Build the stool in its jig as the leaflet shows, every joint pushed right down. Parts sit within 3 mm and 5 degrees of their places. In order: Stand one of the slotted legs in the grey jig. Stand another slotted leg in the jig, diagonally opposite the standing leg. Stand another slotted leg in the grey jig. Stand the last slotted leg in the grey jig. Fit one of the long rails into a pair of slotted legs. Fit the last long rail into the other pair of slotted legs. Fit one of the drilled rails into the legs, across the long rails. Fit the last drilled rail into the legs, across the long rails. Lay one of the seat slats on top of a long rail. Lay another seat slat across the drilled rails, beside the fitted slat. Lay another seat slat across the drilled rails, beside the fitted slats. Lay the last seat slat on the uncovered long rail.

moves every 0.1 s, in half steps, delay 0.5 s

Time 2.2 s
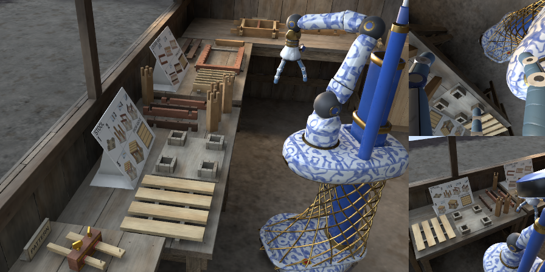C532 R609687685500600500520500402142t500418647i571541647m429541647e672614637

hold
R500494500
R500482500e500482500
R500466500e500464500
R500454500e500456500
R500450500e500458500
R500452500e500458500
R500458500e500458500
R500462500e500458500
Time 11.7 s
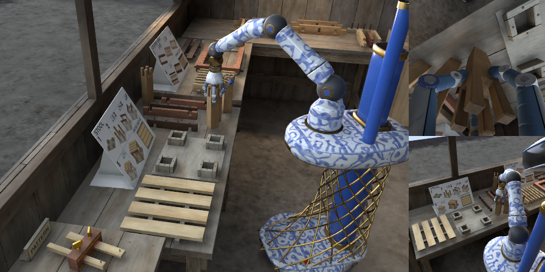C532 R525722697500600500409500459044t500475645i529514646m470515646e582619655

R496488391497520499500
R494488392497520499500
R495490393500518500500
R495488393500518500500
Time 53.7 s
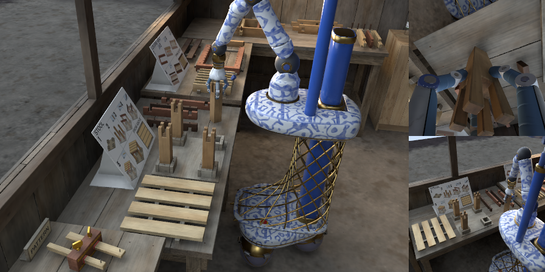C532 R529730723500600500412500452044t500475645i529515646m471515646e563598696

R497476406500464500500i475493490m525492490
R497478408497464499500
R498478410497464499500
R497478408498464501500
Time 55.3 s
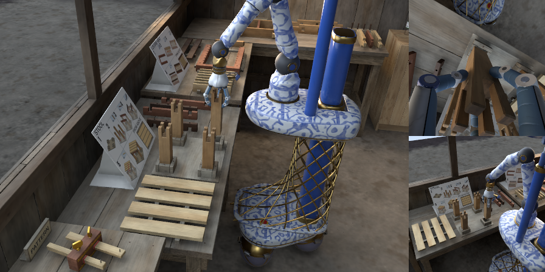C532 R527711659500600499480499402044t500475645i528516646m471516646e580590677

R500500500
R499504503498498501500
R500508504
R500510504498498501500
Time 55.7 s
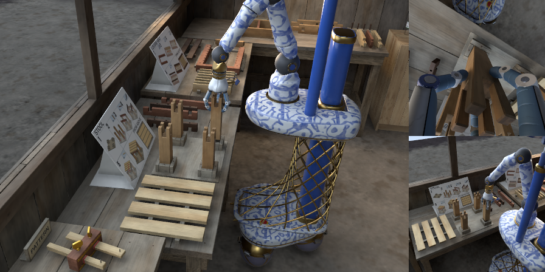C532 R527715658499600499482499402044t500475645i528516646m471516646e577591676

R501510502
R500514500
R500520500t500507498
R500524500
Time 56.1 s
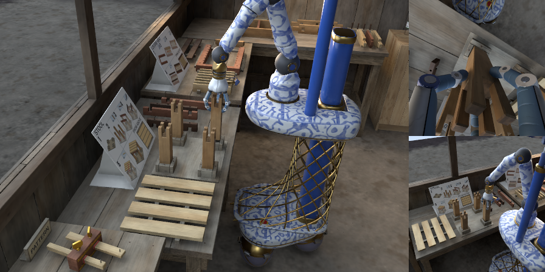C532 R527716658499600498482498402045t500475645i529516646m471516646e577591676

R500526500
R500526500i474494490
R500526500e479512488
R501520502e483510488
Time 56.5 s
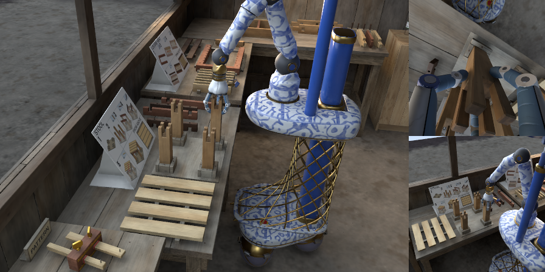C532 R527719659499600498483498401045t500475645i529516646m471516646e575592675

R503514501
R500506500t500506497i474495490
Rm527494490
Rt500506498
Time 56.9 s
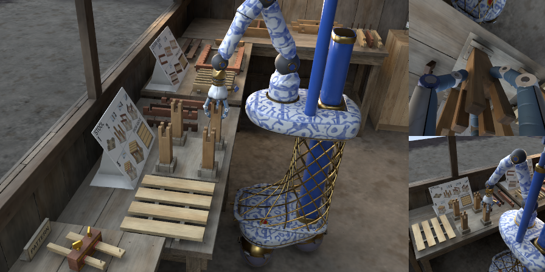C532 R527725659499600498483498401045t500475645i529516646m471516646e569594674

hold
R500504500t500504499i480495494m521495493
Rt500501499i493498498m507498498
R500502500t500499500i500501500m499500500
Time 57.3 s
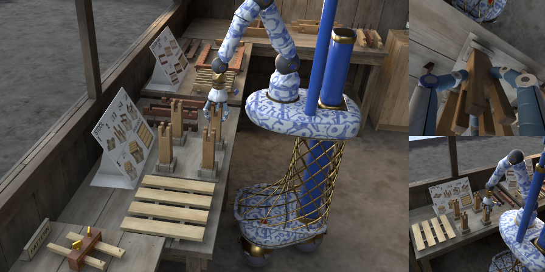C532 R527728659499600498483497401045t500476645i528516646m471516646e567596672

Rt500499500i501501500m499501500
R503500501t500498500i501501500m499501500
R503498501t500497500i501501500m499502500
R500496500t500492500i504503500m496503500
Rt500485501i509506500m490507500
Rt500486501i508505500
Rt500490501i505503500m495503500
Rt500495501m500500501
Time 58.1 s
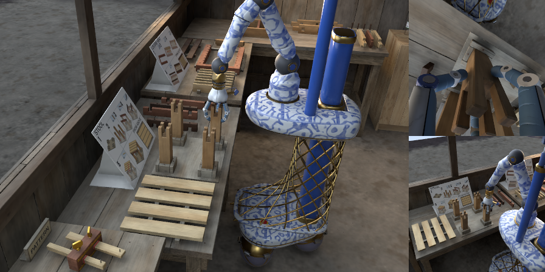C532 R527728659499600497483497401049t500473645i531517646m468517646e567596672

R500496500m501499500
R500480500m501499500
R500460500
R500432500
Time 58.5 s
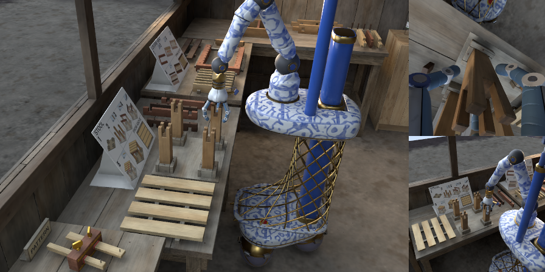C532 R527728659499600498483497401072t500459646i538522646m460523646e567596672

R498412501t500503500i498499500m503499500
R493412508t500508500i493496500m507496500
R483426519502500499500t500512500i490494500m510494500
R461454543504500498500t500512500i490494500m510494500
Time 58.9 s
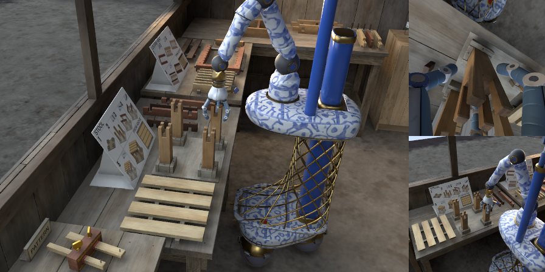C532 R527724659499600498483497401074t500455647i539522646m461522647e569595673

R444482563507500497500t500502499i497499499m503498499
R434508574508500498500t500508498i490494497m511494497
R432524575508498498500t500502500i497498500m503498500
R433530577509498500500t500505499i494497499m506497499
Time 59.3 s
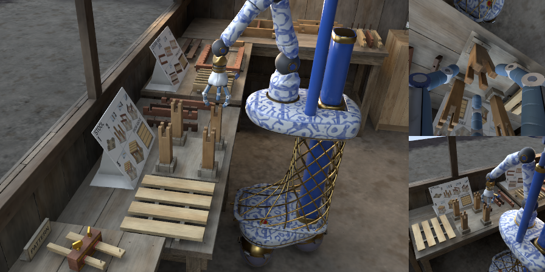C532 R526707660498600498483497401065t500460647i536520646m465520647e582589677

R433534577509500500500t500499501i502501502m498501502
R435536576509500500500t500503499i497498499m504498499
R434536574507498501500t500498501i502501501m498501501
R434534574507498501500i501501501
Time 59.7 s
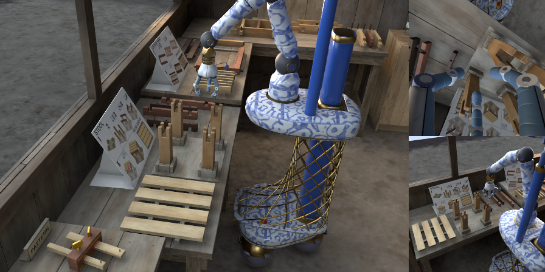C532 R513704674500600502483502401044t500470645i526515645m474515645e578590679

R434534574509500500500t500498501
R434536574509500500500e439552512
R434536574510500502500
R433540573508498503500
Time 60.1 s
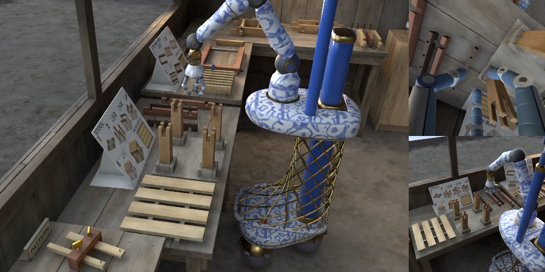C532 R499711691502600508484508402039t500472646i524514645m477513646e562597682

R437548571507498501500
R444562563507498501500
R450574553507500501500
R462584541505500502500
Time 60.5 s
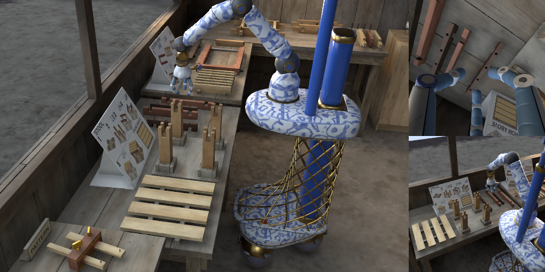C532 R485719708503599513485513402044t500470646i526515647m474515646e548608686

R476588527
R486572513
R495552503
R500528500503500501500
